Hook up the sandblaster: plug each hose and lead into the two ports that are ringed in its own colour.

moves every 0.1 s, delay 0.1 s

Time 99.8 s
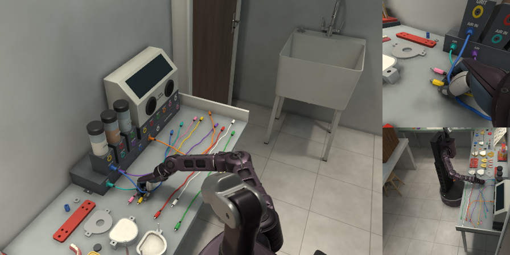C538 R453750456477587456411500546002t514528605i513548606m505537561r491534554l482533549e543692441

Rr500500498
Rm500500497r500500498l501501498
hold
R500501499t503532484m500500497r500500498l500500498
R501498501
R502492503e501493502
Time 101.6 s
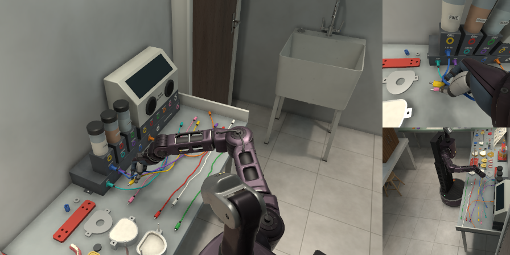C538 R449721454471586459445520581002t510529605i514548606m505538553r492536547l482535543e541667443

R489479497495517497500
R489479499495517497500t504518493i498482492
R490480501494517497500t505520492i498479491
R491482503494517497500t505523491i497476489
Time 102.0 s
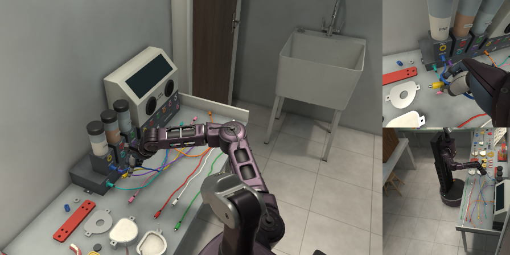C538 R444712454465585460469530590000t509531604i521548607m505538552r492536547l482535543e535662442

R493483505494517498500t507524489i499473486
R496487507494517499500t508528487i505469484
R500492510494517500500t509530485i506467482
R503497513494516500500
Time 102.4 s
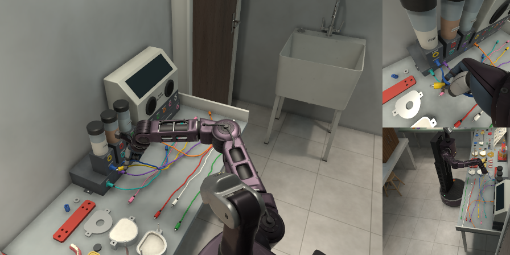C538 R441706458457582462493539592000t507531604i514549607m505538552r492536547l482535543e529658440

R505502516493516500500e497501500
R505506516493517501500e498501500
R500510516494517501500
R494513515494516501500
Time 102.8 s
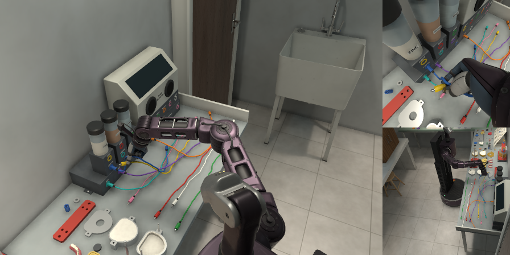C538 R442708465447578465515549586000t502531603i514545606m505538552r492536547l482535543e528659440

R487513512495515501500t515529488i505474485
R482514509495514501500t517525490i504480488
R481512507496511501500t509505500i499504503
R483509506498507501500t507500501i498509506
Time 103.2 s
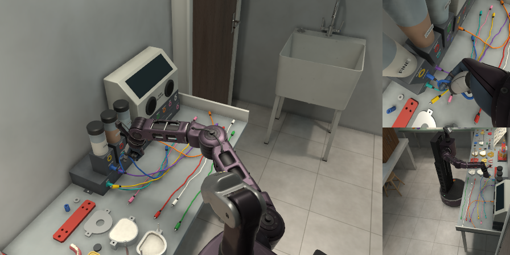C538 R436714471439574471532556576000t507546598i518524595m506539552r492536547l482535543e519663438

R488505504499504501500t506500501
R492502502i499504502
hold
R499499499
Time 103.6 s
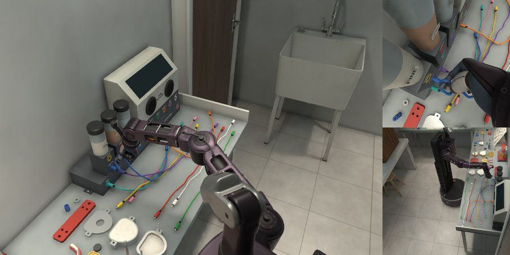C538 R431716473437573473535558574000t508543600i517529599m505539553r492536547l482535543e511666435

Rm500499500
hold
Ri499504502
Rt506494502i498514505m500498503r500499501l500500501
Rt504478504i496530507m500498506r500499503l500499502
Rt504469504i496535507m500497508r500498507l500499505
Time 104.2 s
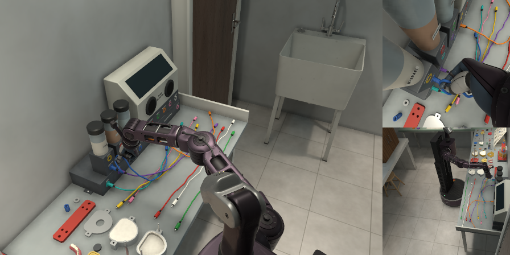C538 R431716473437573473535558574000t508541601i517530599m505538553r492536547l482535543e511666435

Rt505467503i496539506m500498508
Ri498531500m500500505
Rt501493500i499523498m500501505r500500503l501499503
Ri500516498m499501504
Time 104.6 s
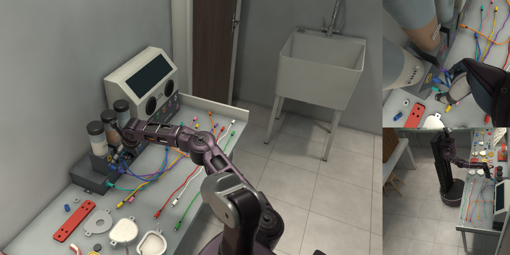C538 R431716473437573473535558574035t512508604i512574605m505536562r492534554l482533548e511666435

Rl500500501
Ri500504499l500500501
Ri500500499
Ri500497501
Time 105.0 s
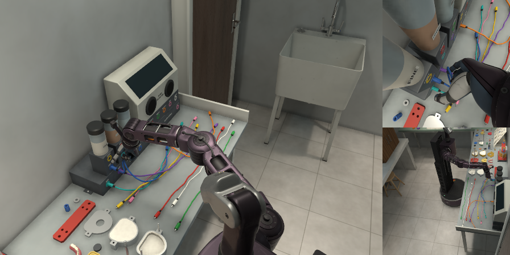C538 R431716473437573473535558574037t512508605i513579603m505537565r492534556l482533550e511666435

Ri500496501m501500499
R502499498501499499500i500496502
R503499498502498498500i500496501m501500498
R506499497503497496500i499496501
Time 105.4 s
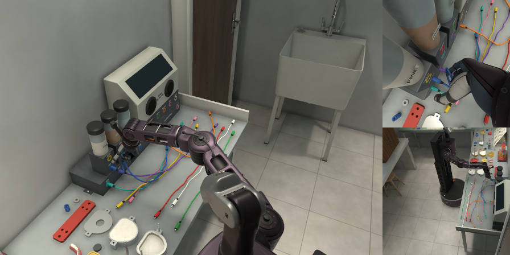C538 R432716473438574473535557575034t512509605i513574605m505537564r492534556l482533550e511666435

R507499495503496494500i500496500
R508499494504495493500m500500499
R508500493504495493500
R509500494504495493500
